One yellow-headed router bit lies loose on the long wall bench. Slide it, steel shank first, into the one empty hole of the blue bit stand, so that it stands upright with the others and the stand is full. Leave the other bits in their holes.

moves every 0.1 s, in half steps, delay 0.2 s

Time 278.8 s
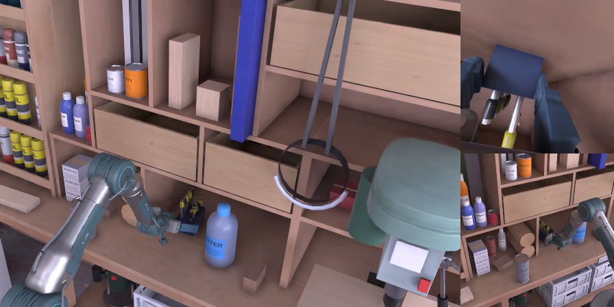C530 R469795613530555578407500537084e429678517

R532494555503488499500
R532494555503488499500
R530494554503488499500
R530494551503488499500
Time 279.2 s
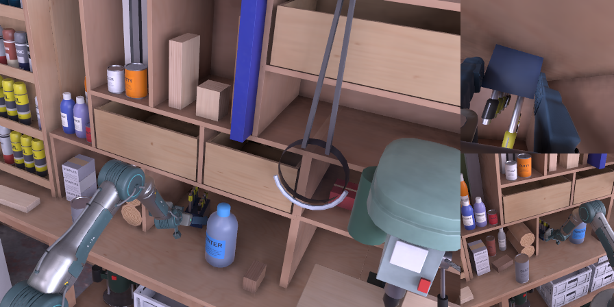C530 R476795624521555581403500525084e435685518

R525494539503492499500
R517494527503494499500
R507494511
R502494504
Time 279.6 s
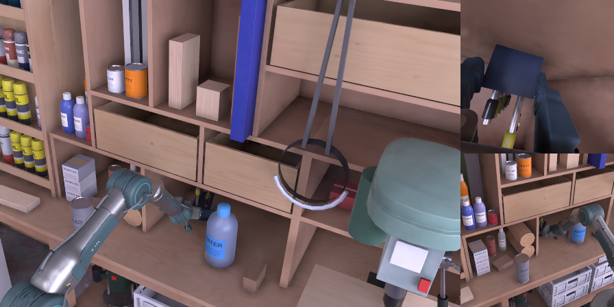C530 R482795634514555582401500517084e439693521

hold
hold
hold
R498494499501500498510
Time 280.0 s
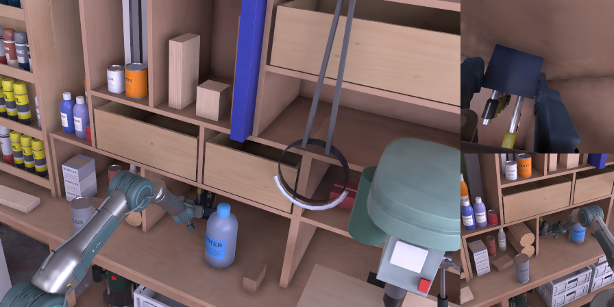C530 R483795636513555583401500516084e440695521

hold
hold
hold
R495498492
R492498486502502501500
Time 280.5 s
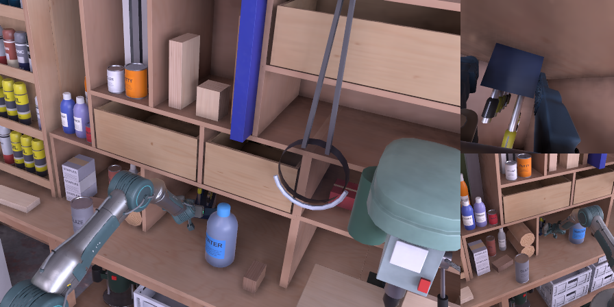C530 R484794637513555583401500516090e440695521

R492498479502504501500
R493498477501504498500
R498498480501506498500
R504498486500508500500
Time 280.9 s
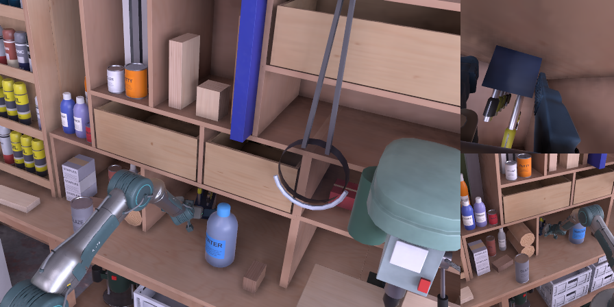C530 R483794635514554583402500517090e439693521

R512496491502510501500
R520496491502512501500
R527496491503516499500
R531496491501520498500
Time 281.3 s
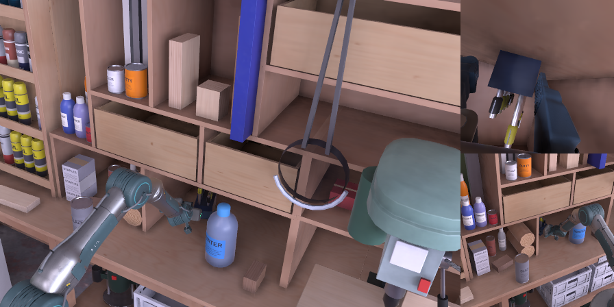C530 R483795632519554582402500522090e439692520

R534496495501520498500
R534496498503516499500
R538496500503514499500
R538496502503514499500
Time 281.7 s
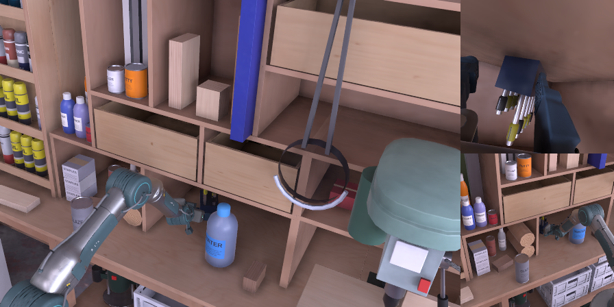C530 R490795631529553580406500534090e439692521

R536496506504514498500
R534496509504510498500
R535494512501506498500
R536494515501504498500
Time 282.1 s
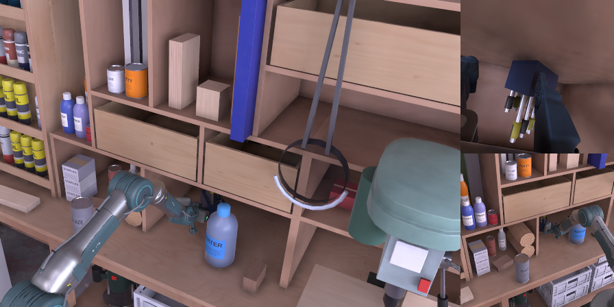C530 R497795632537551578410500543090e440695522

R534494516
R532496517504502498500
R526496518
R522496518503502499500
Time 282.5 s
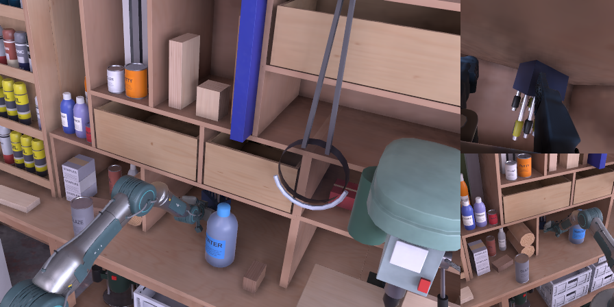C530 R505794635539550577411500545090e442700522

R516494517503502499500
R512494512
R506494506
hold
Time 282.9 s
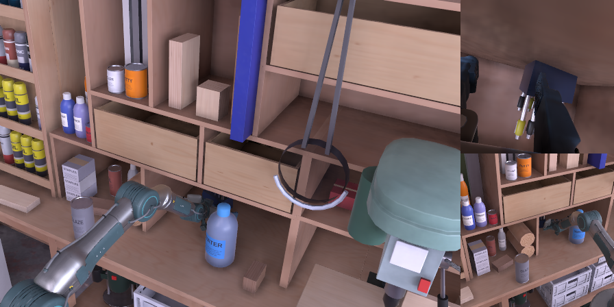C530 R510794640541548577411500546090e444706523

hold
hold
R482492484
R463488465
R443482444
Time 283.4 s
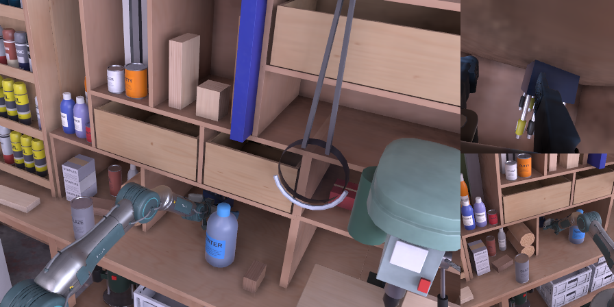C530 R511794640541548578412500547090e444707524

R432480430
R424482421499502502500
R417484417497504501500
R415486417
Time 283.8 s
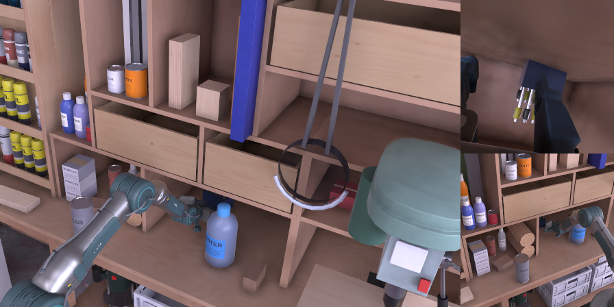C530 R501792631541548578412500547090e440694521

R412488418498504499500
R410490421500506500500
R407490426500508500500
R401490432498508499500
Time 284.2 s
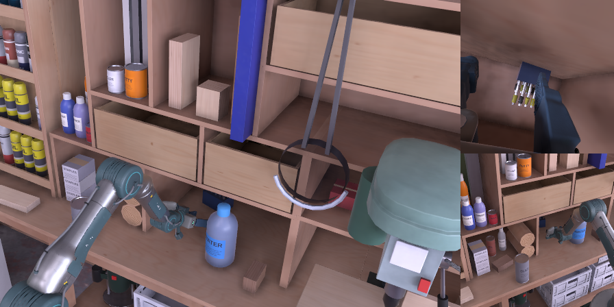C530 R484789615543548576413500549090e432679516

R398492437499506497500
R396492441499506497500
R395492442499508497500
R392488446499508497500
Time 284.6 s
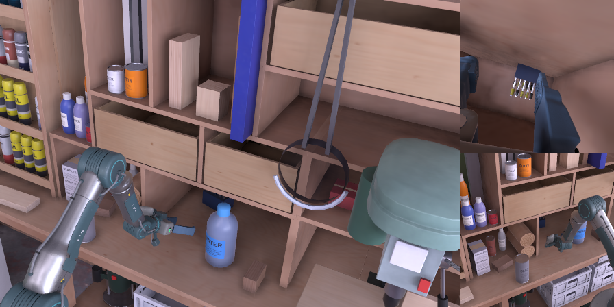C530 R465787601547548574415501553090e420670514

R391490448500508496500
R391488448500508496500
R390490449500506496500
R389486451501506494500
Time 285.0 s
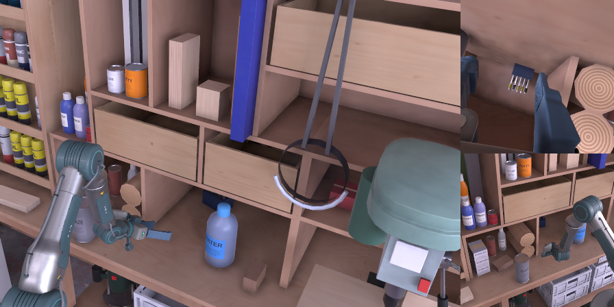C530 R444785591552546572418503557090e405665514

R391488452501506494500
R388488453501506494500
R390486454503504495500
R388484457503504495500
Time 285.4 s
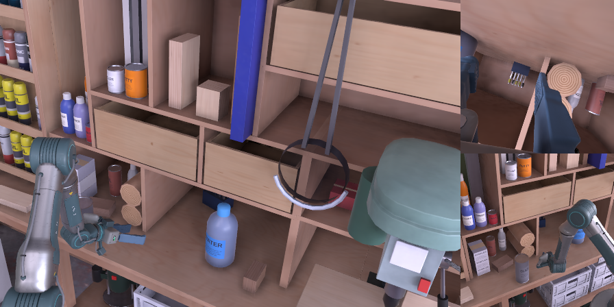C530 R422783581557544569421506561090e387663512

R387484459506504494500
R384482464506504494500
R384482471508504495500
R383478487509506496500
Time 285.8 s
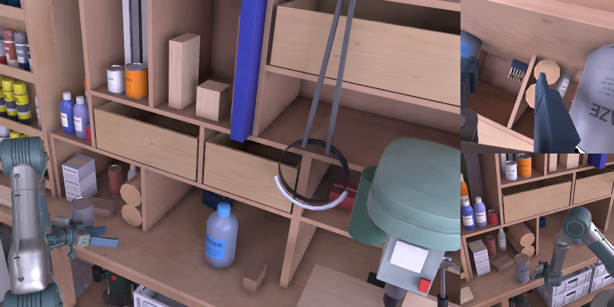C530 R400780572561540569423508564090e368662507

R386478503511506497500
R392476530511508497500
R408474551511508497500
R430474568511508497500
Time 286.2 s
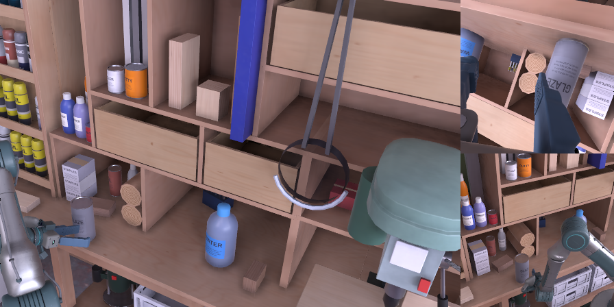C530 R377776570565533569426506567090e352664501

R452476567510506499500
R471482555509504501500
R483486539506502501500
R493492519
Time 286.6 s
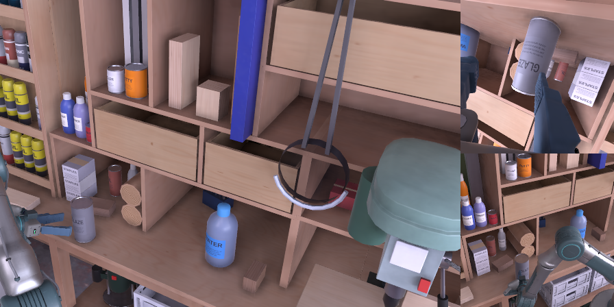C530 R362772582570527566430503572090e345671502

R499494506502500501500
hold
R501498498
hold
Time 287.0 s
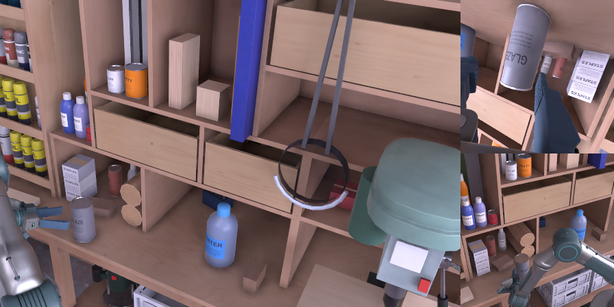C530 R359770587570526566432500573090e344673504

hold
hold
R504498498
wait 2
R501498498
hold
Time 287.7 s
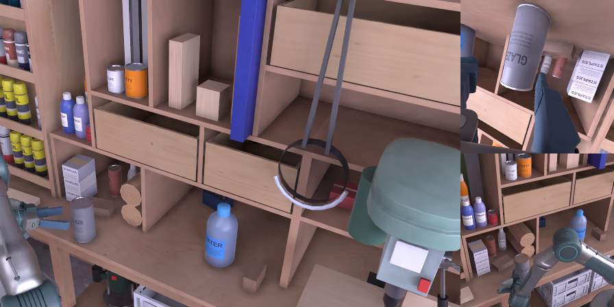C530 R359770587570526566431500573090e344673504

hold
R514498516
R525498532
R535498538
R536498534
R534496528
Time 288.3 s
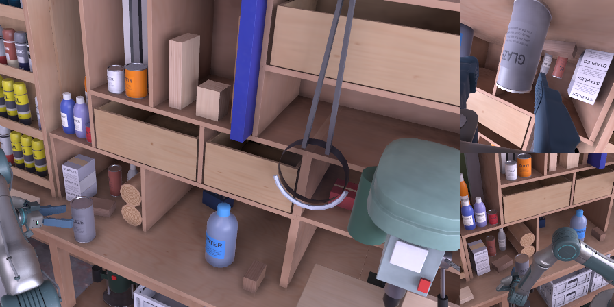C530 R362770591570526566431500573090e346673506

R534496528
R531496526
R526498523
R516498512
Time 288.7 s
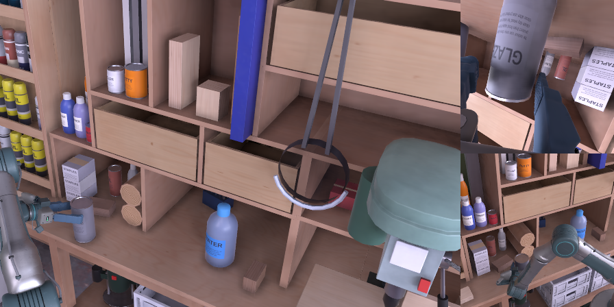C530 R369770598570526566432500573090e350674509

hold
hold
R499496497501500498460
R499498497500500500460
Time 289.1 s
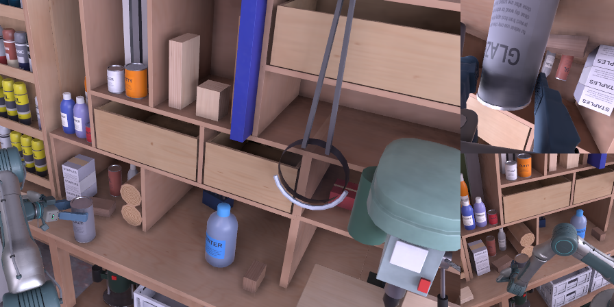C530 R372770600570526566431500573090e353674511

R501498498500500500460
R501496498
R501498498500500500490
R501498498500500500490
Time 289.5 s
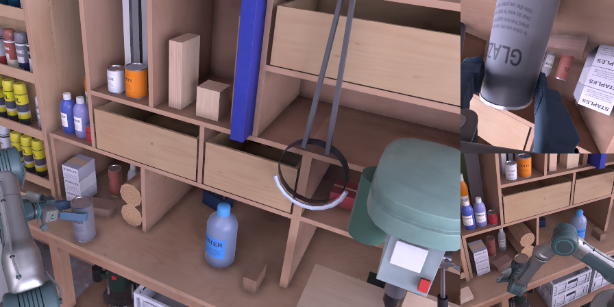C530 R372770600570526566431500573084e352674511

R501498498500500500490
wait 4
R513480498
R526462495
R551452489
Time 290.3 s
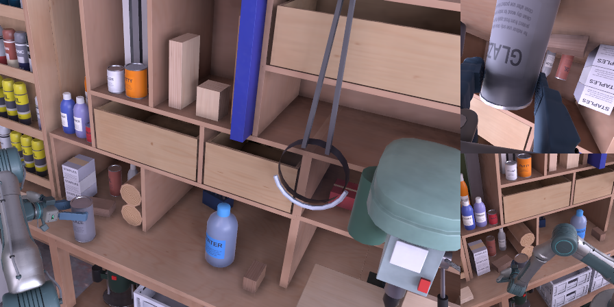C530 R372770600570526566432500573084e352675511

R570458482
R581474482498500496500
R588488483498502496500
R588496483
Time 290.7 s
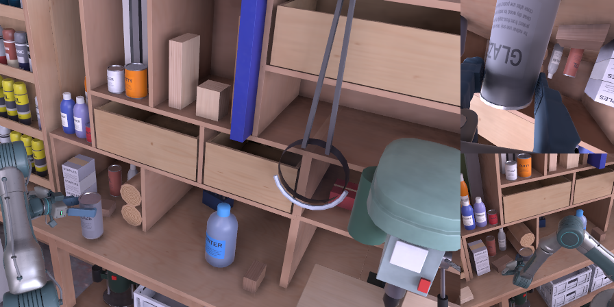C530 R383763598570526567431499572084e359667508

R589494482
R587494481
R590496480
R589496482
